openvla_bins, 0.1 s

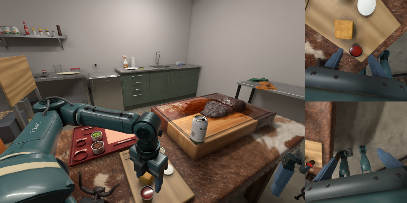R 303 193 222, 0 92 39, 80 24 -56, 110. L -14 257 406, 0 92 39, 80 24 -56, 69. Base. Camera 494, 0 -92 -39

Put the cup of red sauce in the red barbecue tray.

128 128 128 128 128 128 255 127 134 129 126 127 130 159 128 128 128
